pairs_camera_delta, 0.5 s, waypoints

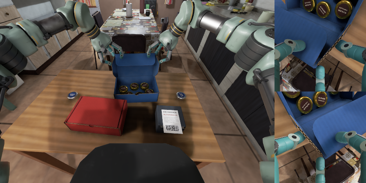R 99 -191 615, -45 49 75, -62 -78 13, 59, tips 0 -37 147, 32 20 147, -32 18 147. L -120 -181 607, 43 46 78, -55 82 -18, 58, tips 0 37 147, 32 -19 146, -32 -19 147. Base. Head 0 45. Camera 517, 0 -70 -71

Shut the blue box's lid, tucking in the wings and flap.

R: position x=-9 y=+13 z=-3 rotation rx=+3.4 ry=-10.7 rz=-2.2 grip=+1 thumb thumb_x=+0 thumb_y=+0 thumb_z=+1 index index_x=+0 index_y=+1 index_z=+0 middle middle_x=+0 middle_y=+0 middle_z=+0 | L: position x=+8 y=+12 z=-4 rotation rx=+3.6 ry=+10.5 rz=+2.3 grip=+1 thumb thumb_x=+0 thumb_y=+1 thumb_z=+0 index index_x=+0 index_y=-1 index_z=+0 middle middle_x=+0 middle_y=+0 middle_z=-1 | base forward=+0 left=+0 turn_left=+0.0
